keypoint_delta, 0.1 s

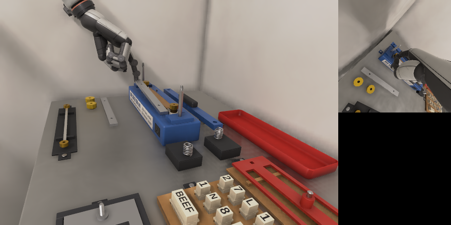R -175 164 670, -1 98 -20, 91 9 41, 0, tips 47 111 135, 40 156 172, 7 57 90, -14 54 83, -31 53 77. Base. Camera 266, 2 38 93, 100 -5 0

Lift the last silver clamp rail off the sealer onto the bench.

R503494497499500500499500498t500500500i491498501m500500500r500500500l500500500 B500500500
